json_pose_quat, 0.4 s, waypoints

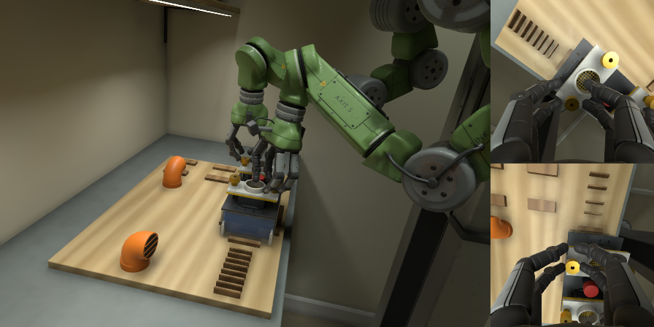R 403 -79 157, 1 -12 -99, -99 -14 1, 7, tips 18 -12 145, 18 11 144, -18 18 146, -18 -18 146. L 321 75 159, 14 4 -99, 61 -79 6, 32, tips 18 24 147, 18 -24 147, -18 -25 147, -18 25 147. Base. Camera 277 735 473, 14 -91 -39, -98 -19 10
{"right": {"position": [0.403, -0.079, 0.157], "rotation": [0.042, 0.753, -0.655, 0.044], "gripper": 0.007, "thumb": [0.018, -0.012, 0.145], "index": [0.018, 0.011, 0.144], "middle": [-0.018, 0.018, 0.146], "ring": [-0.018, -0.018, 0.146]}, "left": {"position": [0.321, 0.075, 0.159], "rotation": [0.005, 0.944, 0.323, 0.073], "gripper": 0.032, "thumb": [0.018, 0.024, 0.147], "index": [0.018, -0.024, 0.147], "middle": [-0.018, -0.025, 0.147], "ring": [-0.018, 0.025, 0.147]}, "base": [0.000, 0.000, 0.000]}

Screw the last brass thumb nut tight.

{"right": {"position": [0.402, -0.079, 0.157], "rotation": [0.046, 0.716, -0.695, 0.047], "gripper": 0.000, "thumb": [0.018, -0.009, 0.144], "index": [0.018, 0.006, 0.142], "middle": [-0.018, 0.006, 0.142], "ring": [-0.018, -0.008, 0.142]}, "left": {"position": [0.310, 0.082, 0.159], "rotation": [0.031, 0.714, 0.699, 0.013], "gripper": 0.033, "middle": [-0.018, -0.024, 0.147]}}
